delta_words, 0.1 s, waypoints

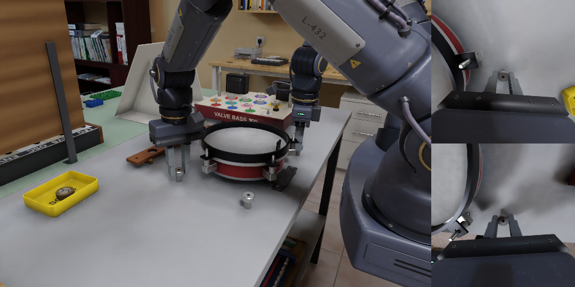R 231 338 764, 0 100 1, 32 -1 95, 23. L -82 338 618, 1 100 -1, -88 0 -48, 23. Base. Camera 369, 0 40 91, 100 -1 0

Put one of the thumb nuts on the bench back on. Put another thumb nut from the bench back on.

R up 3 tipaway 0 close 8 L left 1 up 5 ccw 2 close 9 B500500500
